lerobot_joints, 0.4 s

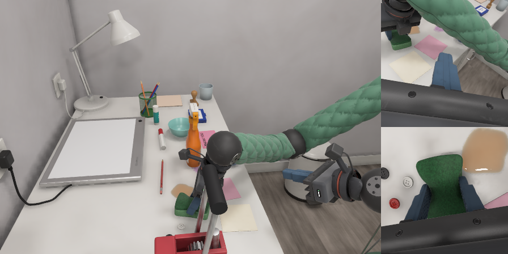R joints 40 17 -37 97 22 -103 52, 860 -93 24, 37 -5 -93, -25 -97 -4, 46. L joints 54 46 -71 134 30 -41 39, 627 -30 164, 52 -76 -39, -83 -56 0, 0. Torso joints 575. Camera 933 485 616, -10 -86 -50, -99 11 0
{"right_j1.pos": 40.2, "right_j2.pos": 16.9, "right_j3.pos": -37.0, "right_j4.pos": 97.3, "right_j5.pos": 22.0, "right_j6.pos": -103.2, "right_j7.pos": 52.4, "right_grip.pos": 41, "left_j1.pos": 54.2, "left_j2.pos": 46.3, "left_j3.pos": -70.7, "left_j4.pos": 133.7, "left_j5.pos": 30.2, "left_j6.pos": -41.5, "left_j7.pos": 39.3, "left_grip.pos": 0, "t1.pos": 574.7}

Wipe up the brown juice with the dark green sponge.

{"right_j1.pos": 39.9, "right_j2.pos": 17.6, "right_j3.pos": -36.5, "right_j4.pos": 97.1, "right_j5.pos": 22.5, "right_j6.pos": -102.8, "right_j7.pos": 51.8, "right_grip.pos": 39, "left_j1.pos": 54.2, "left_j2.pos": 46.3, "left_j3.pos": -70.7, "left_j4.pos": 133.7, "left_j5.pos": 30.2, "left_j6.pos": -41.5, "left_j7.pos": 39.3, "left_grip.pos": 0, "t1.pos": 574.3}
